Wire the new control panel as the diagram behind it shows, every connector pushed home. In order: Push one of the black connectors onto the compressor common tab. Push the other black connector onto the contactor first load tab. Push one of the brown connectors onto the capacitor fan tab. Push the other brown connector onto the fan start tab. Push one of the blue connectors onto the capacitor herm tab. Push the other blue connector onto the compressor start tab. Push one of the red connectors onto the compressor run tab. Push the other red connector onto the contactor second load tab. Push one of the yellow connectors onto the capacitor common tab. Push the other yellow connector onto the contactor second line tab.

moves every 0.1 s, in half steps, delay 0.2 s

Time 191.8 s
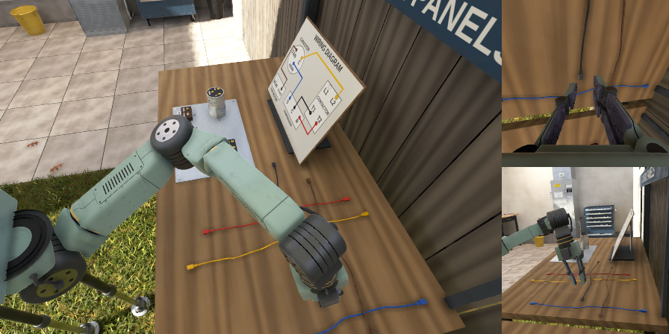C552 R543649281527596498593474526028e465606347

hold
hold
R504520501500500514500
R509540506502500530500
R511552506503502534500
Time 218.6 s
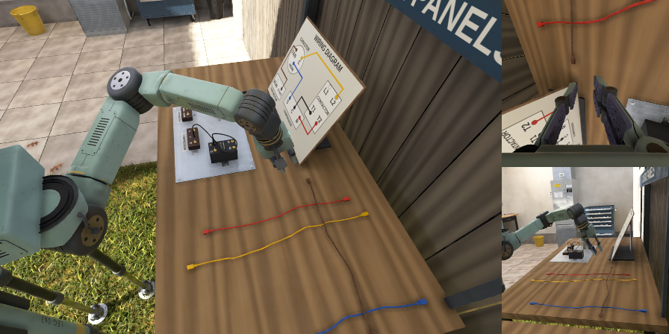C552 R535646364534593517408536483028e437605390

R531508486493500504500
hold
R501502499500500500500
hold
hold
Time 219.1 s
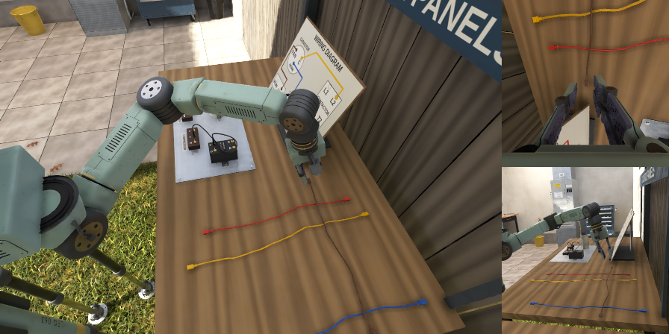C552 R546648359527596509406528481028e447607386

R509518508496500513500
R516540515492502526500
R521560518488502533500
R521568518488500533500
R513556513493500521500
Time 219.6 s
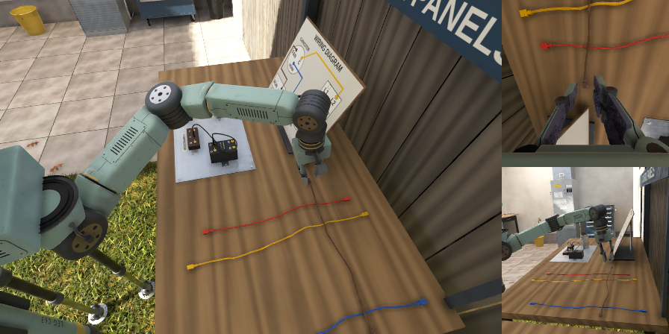C552 R548656362511599504403511481028e456611381

R506538506499500510500
R501524501500500503500
R500520500
hold
hold
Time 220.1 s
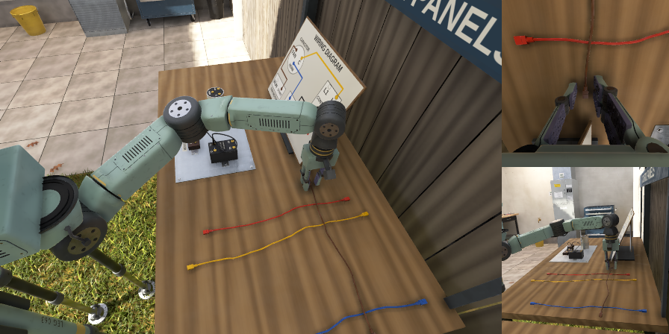C552 R550666364500600500402500480028e462617378

R501504501500500500472
R501502501
hold
hold
hold
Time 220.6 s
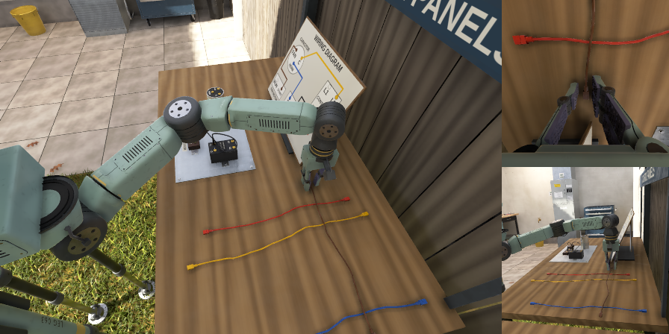C552 R551666364500600500402500480015e462617378

hold
hold
hold
R497476503
R493450507501498499500
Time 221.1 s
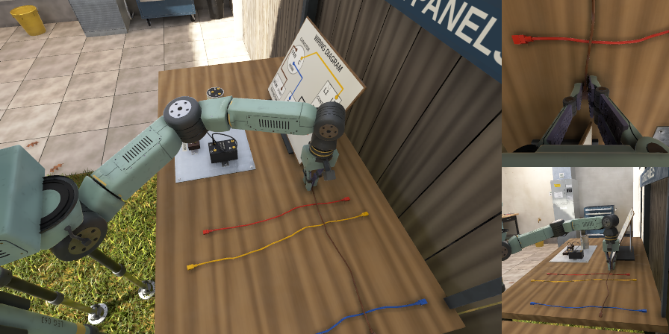C552 R550666364500600500402500480010e462617378

R482424521510490490500
R466412537520480480500
R447420560527468470500
R433444577526462464500e382462555
R425462589525458457500e371500564
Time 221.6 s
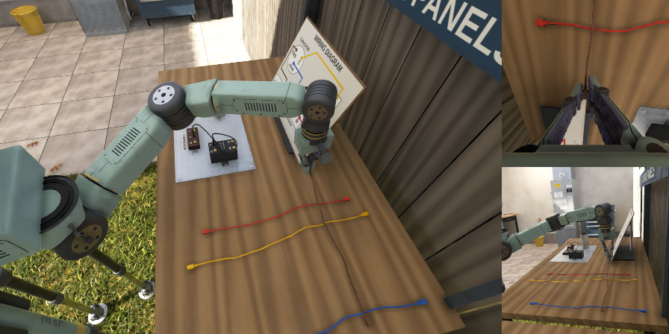C552 R545649370511599511405513471010e454608381

R422470594519454452500e359516558
R420474596509452448500e352520545
R422474594502454446500e353528533
R419476597492456445500
R420474598481460445500e357552511
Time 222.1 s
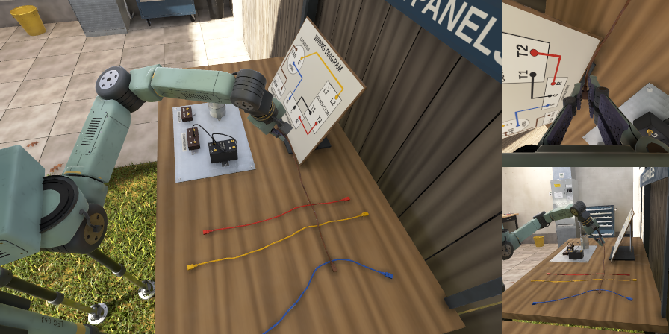C552 R522639397544581540446559440010e410608397

R419472600471462449500e370562501
R419472600463466455500e391570494
R420474601454470461500
R422474603450474465500
R420474601449478472500
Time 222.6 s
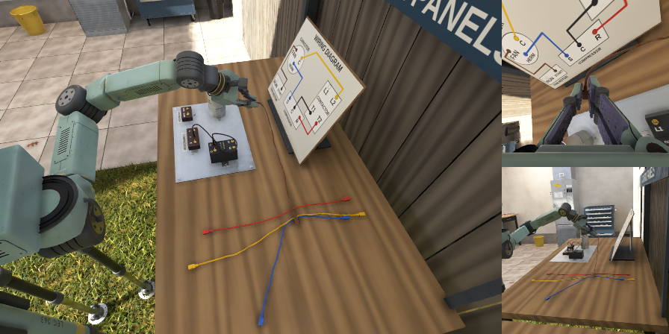C552 R500631424564568537498549413009e378625397

R420476601449480478500
R429488593455484484500
R436502586460488489500
R455520557476494496500
R478532529490498499500
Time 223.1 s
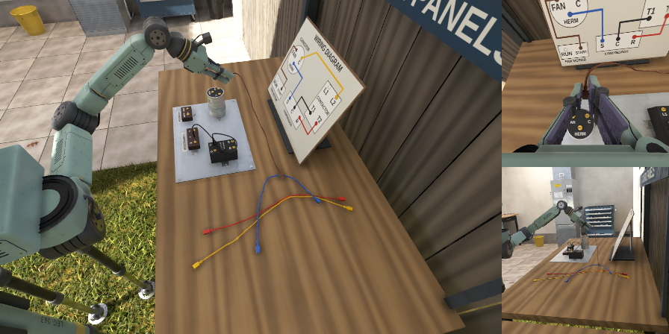C552 R479627450572567518520504402009e372634396

R493530510
R499522504500498500500
R500512500
hold
hold
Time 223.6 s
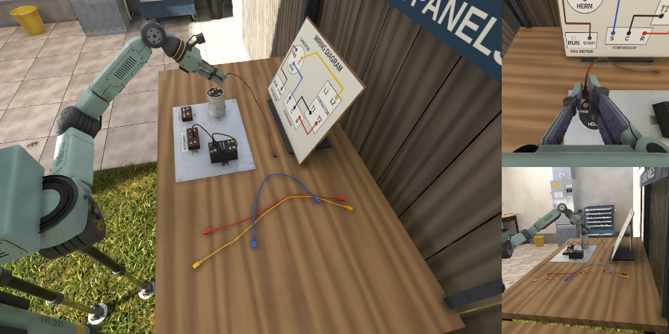C552 R476633454573567516521500402009e371638396

hold
R496510499
R490518496
R491518497
R497514500
R500510500
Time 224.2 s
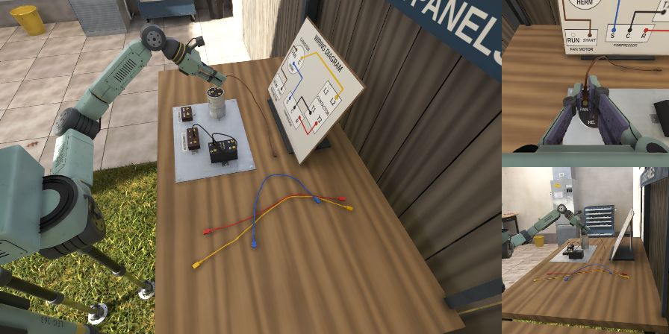C552 R475635454573567516521500402009e369640395

R501508501500500503500
R499506501499500510500
R494502500497500517500
R492502500495500520500
R487500499493500521500
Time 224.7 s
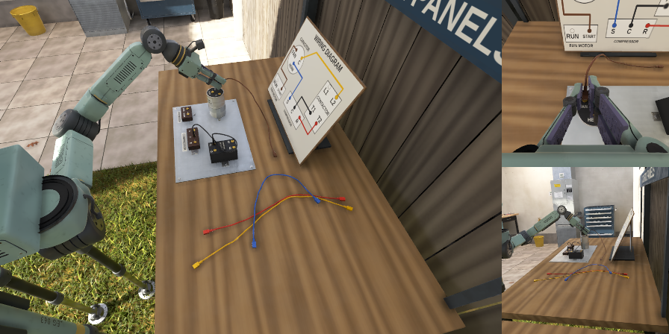C552 R475637453570570515521500402009e371637395

R486500497495500523500
R486500497496500524500
R487504499496500524500
R490504499495498523500
R492504500496498516500
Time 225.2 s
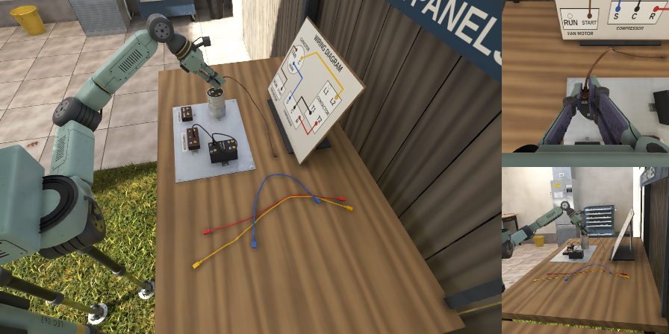C552 R474636453556582512520500402010e376627397

hold
hold
hold
R494508500499500499500
R497510500500500494500
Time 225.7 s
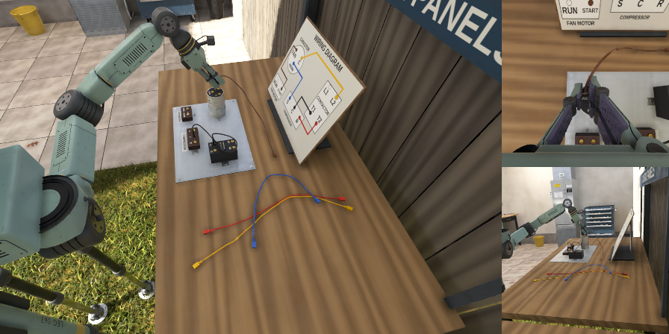C552 R473636453550586511521500402010e378625398

R497516500501500496500
R497522500
R499526501
R499526501497500503500
R499524501
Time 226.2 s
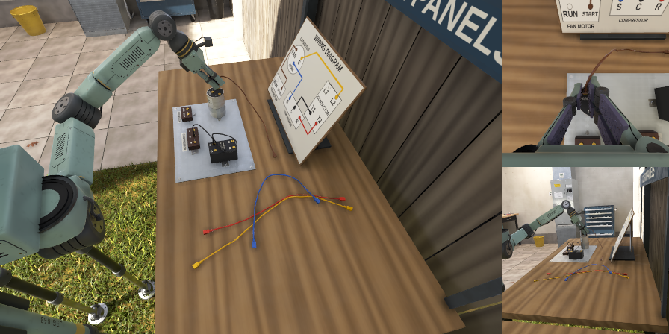C552 R473638453554583512521501402010e376628397

hold
hold
R501512501499500501500
R503502503
R504498501500500500500
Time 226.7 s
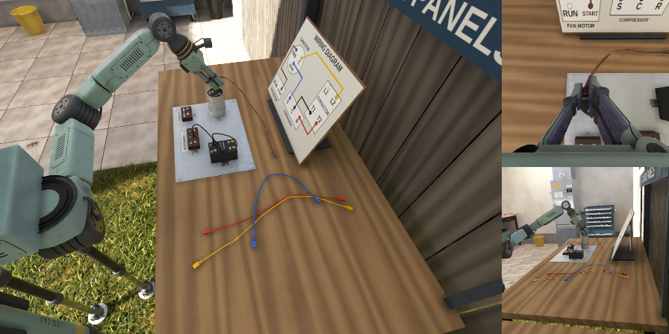C552 R473638453555583512521501402010e375628397

hold
hold
R501498501501500499518
hold
hold
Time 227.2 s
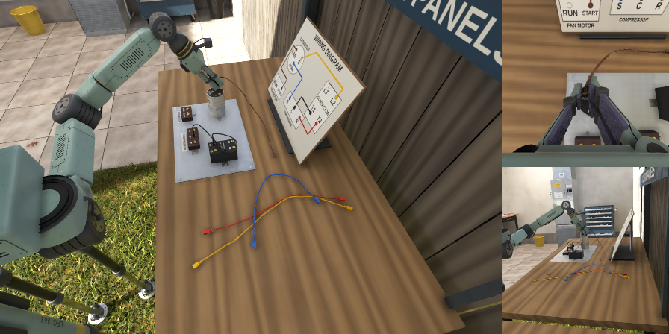C552 R473638453554583512521500402010e376628397

hold
hold
hold
R496490499
R484472496
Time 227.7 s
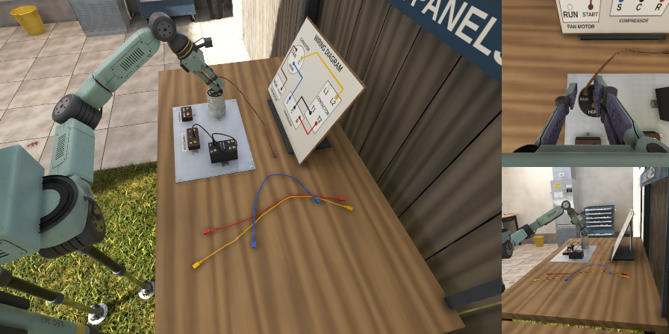C552 R473638453555583512521501402028e376628397

R484454476500492500500
R497448446500476500500
R522466423501460499500
R550500417500448497500e491472492
R567526417493442493500
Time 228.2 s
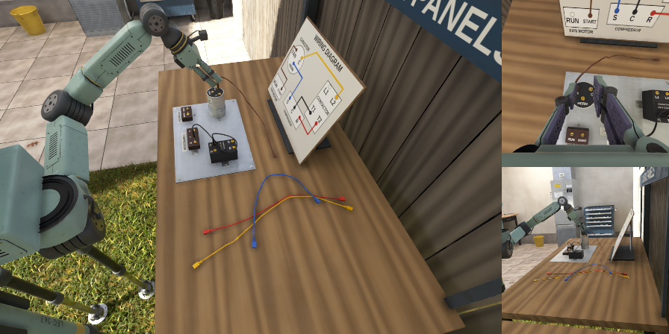C552 R472628445553583520533501406028e372623395

R571532421487438490500
R570530423483436489500
R566532427477436486500
R564532429470438488500
R566532430463438489500
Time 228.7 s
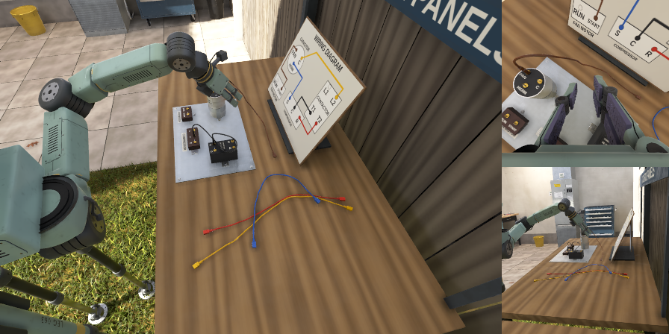C552 R491635422541582540581487443028e380612395

R569532427460440492500
R570532426458442495500
R567532426458446498500
R561530431462456499500e588514502
R549524447472470500500
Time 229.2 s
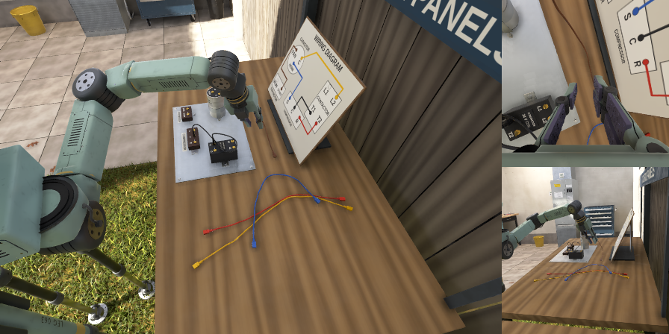C552 R510644402527593526596472502028e407608398

R535518464482482502500
R520508480492490500500
hold
hold
R500500500
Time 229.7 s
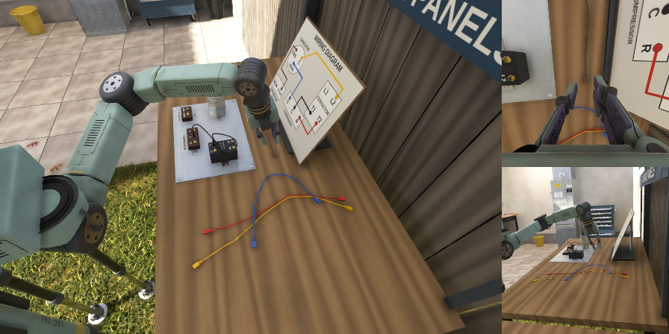C552 R518648393523596516594474523028e418610397

hold
R504510504496500507500
R511530508489500517500
R520550511482498524500
R523566514481498528500
R519564513485498524500
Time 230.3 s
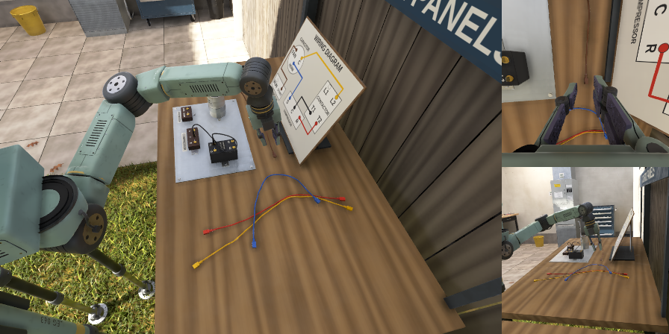C552 R520652394515598510596483524028e425613396

R510546507490500513500
R503530503496500504500
R500522500
R500516500
hold
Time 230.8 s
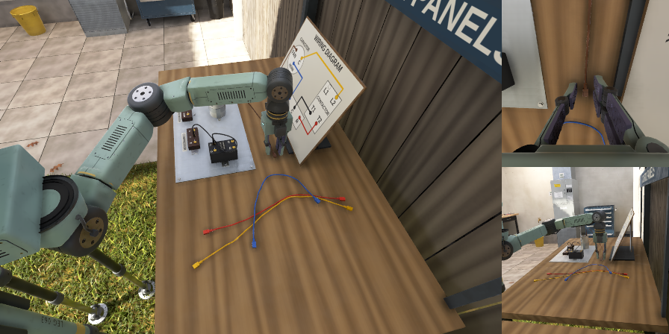C552 R523665396500600499597500526028e434618395

hold
R501504501500500500490
R501502501500500500490
R501502501500500500490
R500502500500500500490
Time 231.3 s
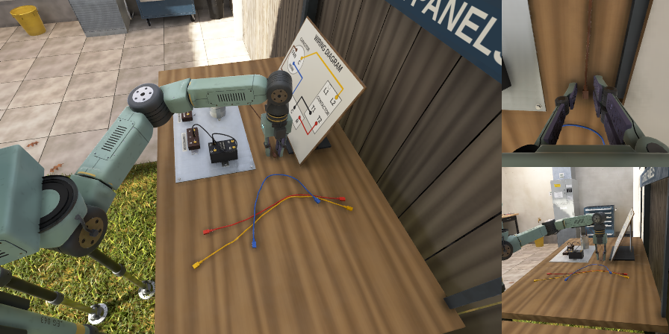C552 R523666396500600500597500526024e434618395

R499500499500500500482
hold
R500500500
hold
hold
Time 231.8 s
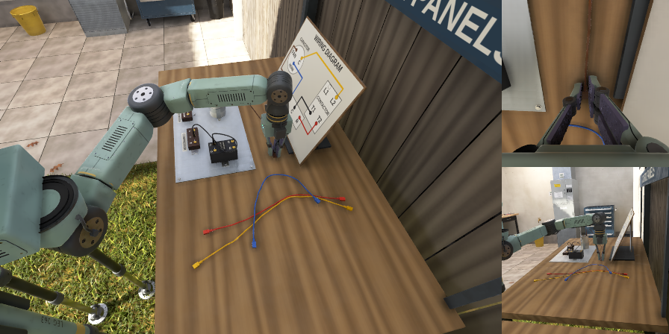C552 R523666396500600500597500526010e434618395

R499476501
R493450504503502500500
R476420513514512494500
R456406525530524487500
R434414536542538483500e397452511
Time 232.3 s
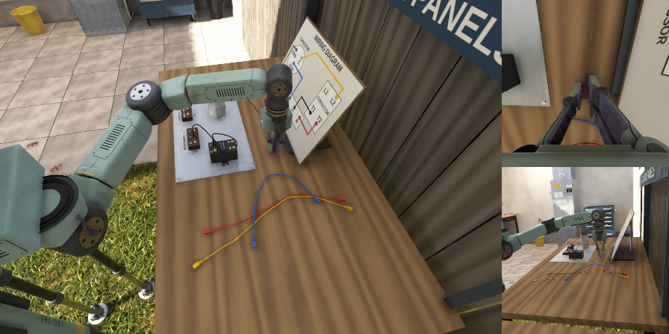C552 R521657398502600505598497522010e431613395

R416436546549546484500
R407454552551548488500
R404464555551550491500
R403470556548554494500
R400470556542556497500
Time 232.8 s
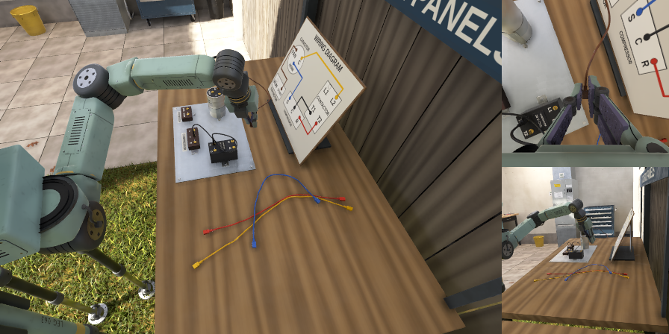C552 R499639410526587542596484475010e396605396

R399470558537558500500
R399470560533558501500
R395472565525558503500
R395480565517558503500
R399508566510558498500
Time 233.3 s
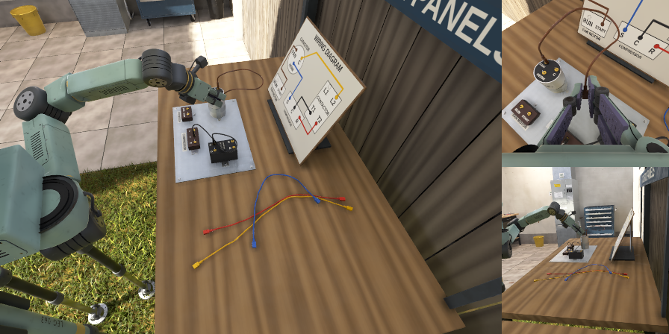C552 R471631426552571547568499426010e355621386

R406540562506556497500
R426568550500548497500
R440584539497540497500
R466576523499526499500
R485560510500512500500
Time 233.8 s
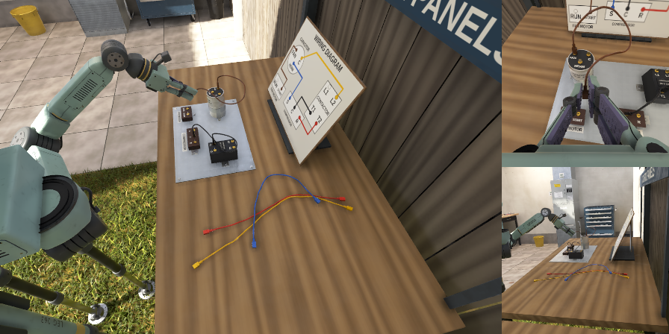C552 R448643440571567520526500404010e344647378

R496540501
R500524500
R500510500
hold
hold
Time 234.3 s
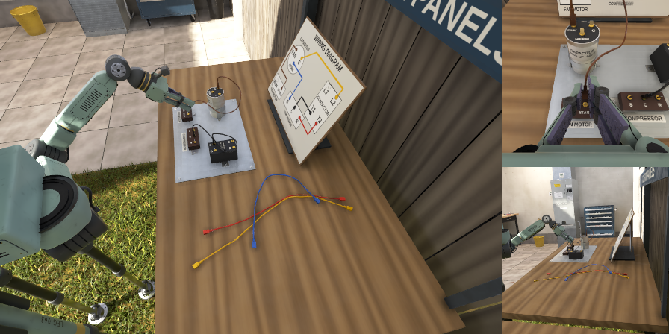C552 R446653442572567516521500402010e344654377

hold
R496510499
R490520499
R493520499
R499512499
R500510500
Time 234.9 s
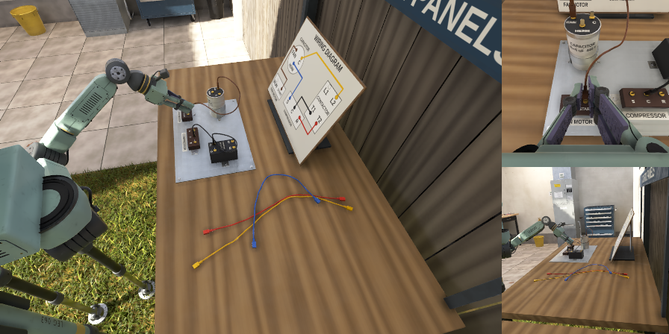C552 R444656442572567516521500402010e343656375

R500508503
R499504501497500509500
R496502501496500518500
R492502500496500521500
R487500499495500523500
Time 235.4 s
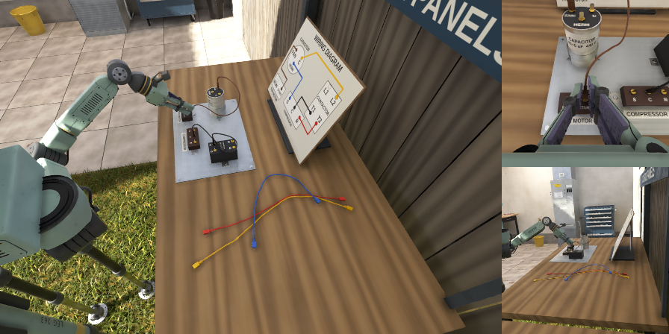C552 R445657441568572514521500402009e344653377

R484500499496500524500
R487500499495500526500
R489502500495498526500
R489504500495498526500
hold
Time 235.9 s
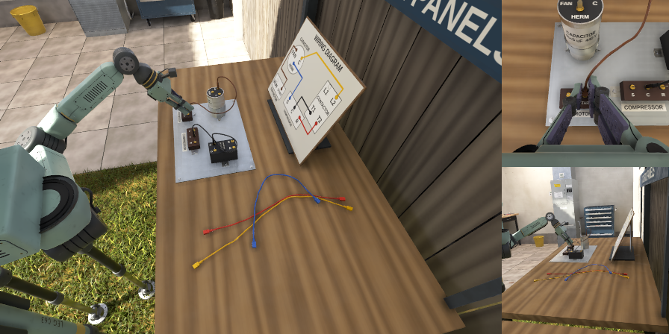C552 R444656441553584511521500402010e347641382

R492504500499500507500
hold
hold
hold
R496506501
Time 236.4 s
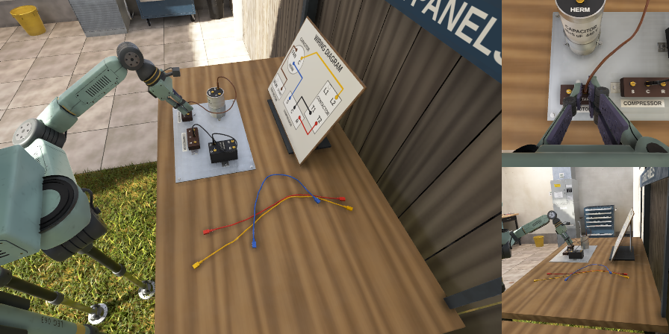C552 R443656441549587511521500402010e348638383

R499510501
R499516501
R499522501
R499526501
R499528501
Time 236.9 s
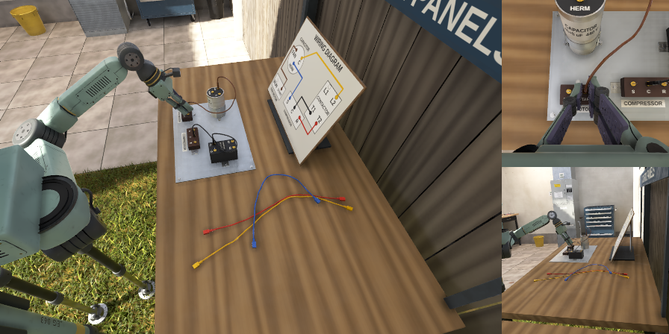C552 R443657441549587511521500402010e348639383

hold
hold
R500510503499500501500
R501500501
R501498501500500500500
hold
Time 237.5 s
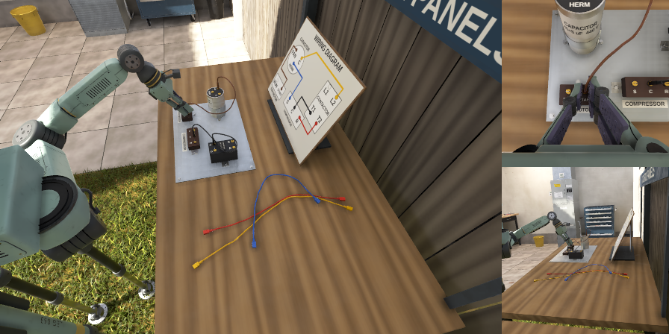C552 R443658441549587511521500402010e348639383

hold
R501498501500500500518
hold
hold
hold
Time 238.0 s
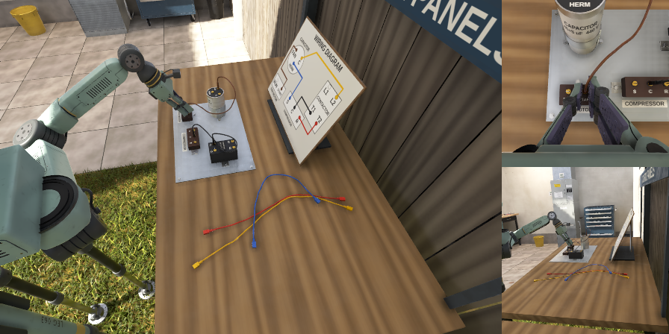C552 R443658441548587511521500402011e348639383

hold
hold
R496490499
R486474497
R476450496500500497500
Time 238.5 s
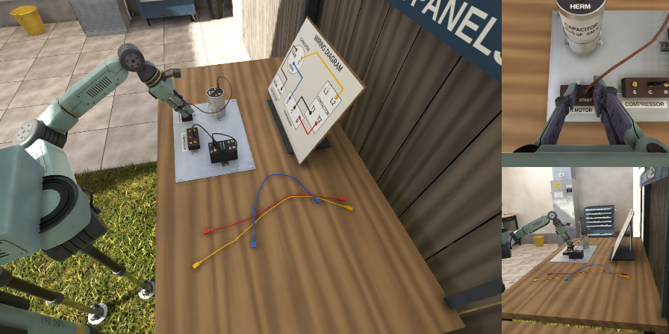C552 R443657441549587511521500402028e348639383

R470426493501500493500
R470406493503500489500
R476398496503500483500
R482400496503500483500
R491416497503500486500
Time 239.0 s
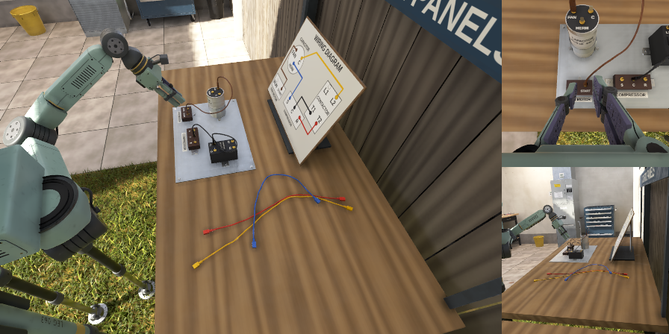C552 R437638440554583512521500402028e345632380

R499436499501500490500
R500458500501500493500
R500476500
hold
R500498500
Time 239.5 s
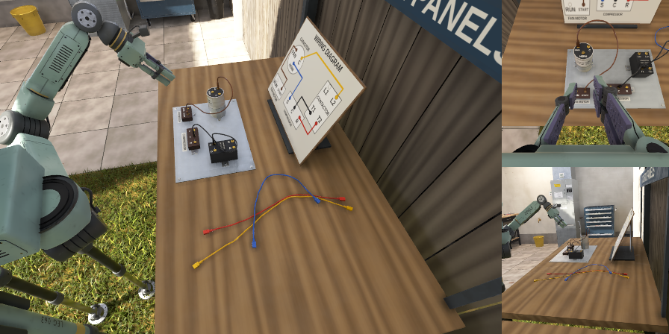C552 R435620439563577514521500402028e345627380

hold
hold
B496498500
B485493500
B474488500
R497496497 B469486500
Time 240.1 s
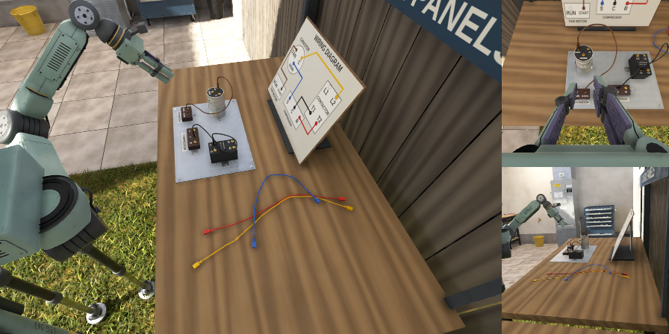C552 R434620439563577514521500402028e344627378

B477489500
B490496500
hold
hold
hold
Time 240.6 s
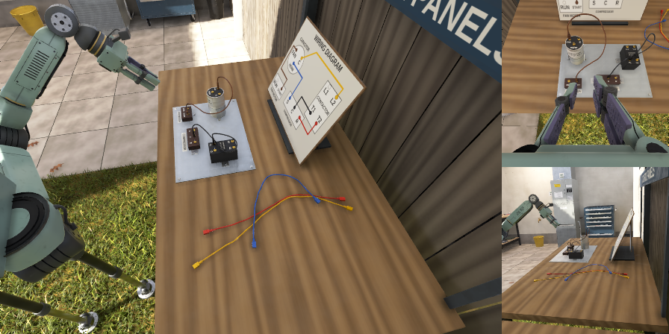C552 R426619429563577514521500402028e336627370

hold
hold
R513504481500496500500
R526510459500490503500
R542516434501484504500
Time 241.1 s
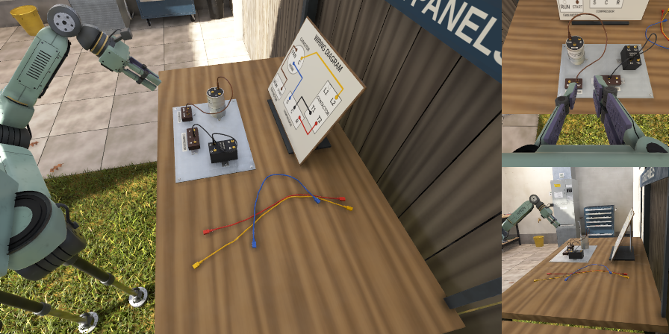C552 R426620429563577514522500402028e336627370

R556520415500476506500
R563522402500470506500
R565524396499466504500
R565526396494464503500
R565526396493460501500
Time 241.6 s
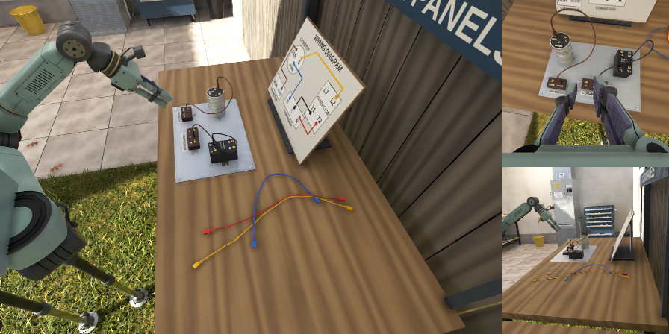C552 R438624411556579525539502408028e333622366

R567524397490458499500
R565524399486460497500e567428523
R565526399482460496500e595462554
R564524400480458495500e620484569
R567524400476458493500e639498572
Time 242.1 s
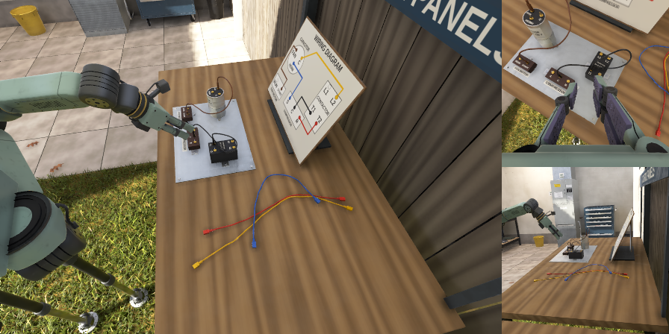C552 R456631383543582538570497428028e343601367

R564524403473460493500e645506561
R564524403469460495500e640498539
R565526399466460495500e637498525
R564526400466464495500e629504514
R563526402465466496500e615500503
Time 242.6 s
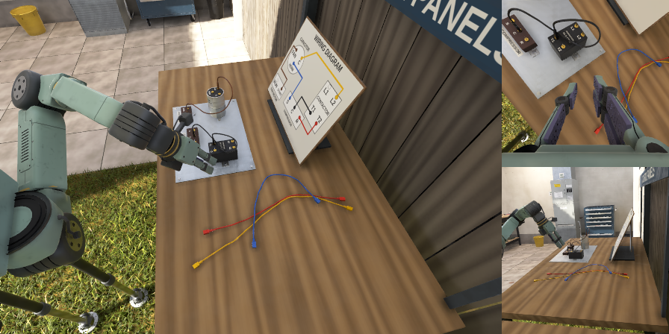C552 R476638353532589532592479467028e387599384

R563526402465468496500e609508497
R561524403466472498500e609530497
R558522412469478498500e595530492
R550520426476484499500e572514486
R533514446484490499500e548506488
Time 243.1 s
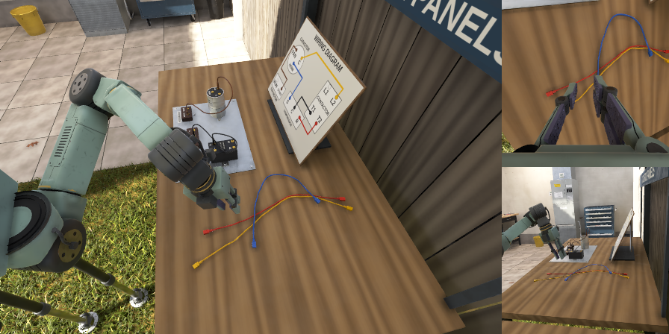C552 R493645326527596511596472503028e417603383

R521508467490494499500
R511504486
hold
R500498500499500499500
hold
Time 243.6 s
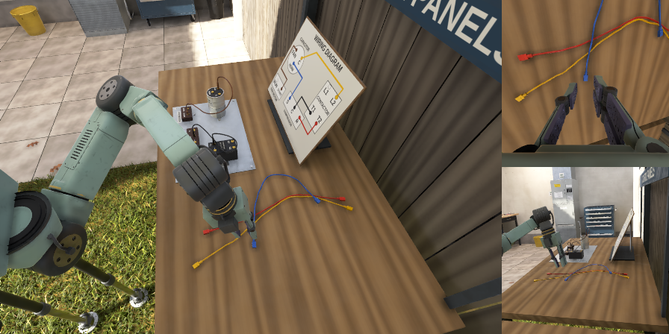C552 R500648315527596503595473513028e425603381

hold
hold
R510520504500502511500
R520540508499506527500
R526558511498508534500
